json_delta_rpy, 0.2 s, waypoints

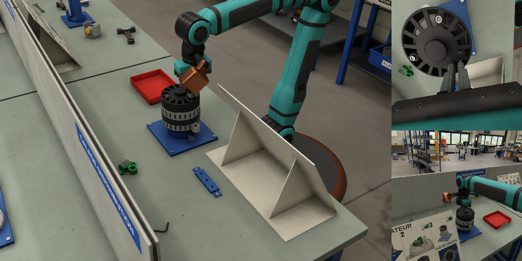R 454 117 189, 0 0 -100, -99 -15 0, 8. Base. Camera 765 1186 894, -23 -76 -61, -96 29 -1

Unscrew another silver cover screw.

{"arm": {"position": {"x": 0.2, "y": -0.3, "z": -0.5}, "rotation": {"roll": 0.0, "pitch": 0.1, "yaw": -28.1}, "grip": 0.13}, "base": {"forward": -0.1, "left": 0.2, "turn_left": 0.0}}
